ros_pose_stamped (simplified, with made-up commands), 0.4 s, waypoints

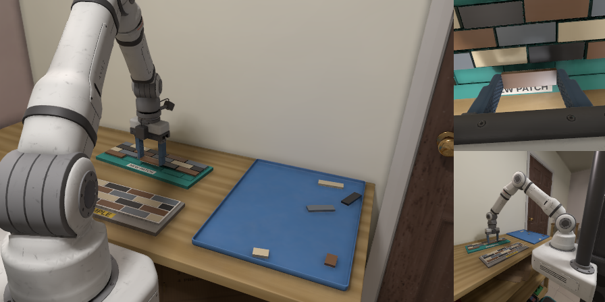R 603 202 42, 0 0 -100, -10 -100 0, 70. Base. Camera -263 -399 549, 84 34 -42, 39 -92 4
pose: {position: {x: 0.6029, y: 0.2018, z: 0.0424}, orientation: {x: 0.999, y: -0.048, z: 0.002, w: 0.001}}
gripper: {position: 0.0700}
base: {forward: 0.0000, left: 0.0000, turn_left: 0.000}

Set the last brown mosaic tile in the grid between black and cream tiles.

pose: {position: {x: 0.6039, y: 0.2007, z: 0.0352}, orientation: {x: 0.999, y: -0.044, z: 0.004, w: -0.001}}
gripper: {position: 0.0600}
base: {forward: -0.0001, left: 0.0000, turn_left: 0.001}
